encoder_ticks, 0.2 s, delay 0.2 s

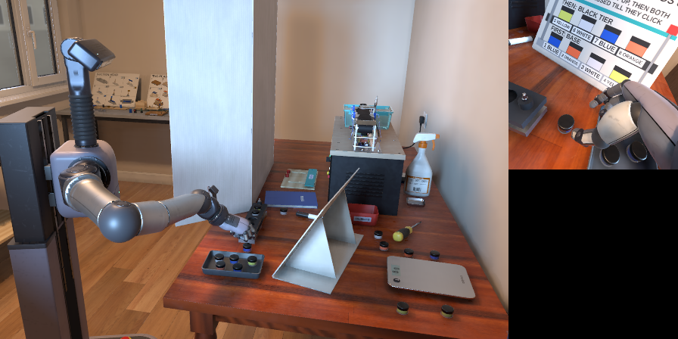R joints 94 64 75 124 41 53 -66, 515 -107 67, 21 49 -85, 92 -40 0, 26, tips 13 12 104, 12 65 105, 5 37 62, -8 34 55. Torso joints 640. Base. Camera 419 -1288 676, 10 94 -32, 99 -10 1
3115,2776,2901,3462,2511,2653,1297,26,13,12,104,12,65,105,5,37,62,-8,34,55,640,0,0,2048

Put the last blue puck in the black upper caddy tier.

3092,2748,2893,3443,2476,2648,1326,26,12,12,104,12,66,105,5,37,62,-8,33,55,640,0,0,2048
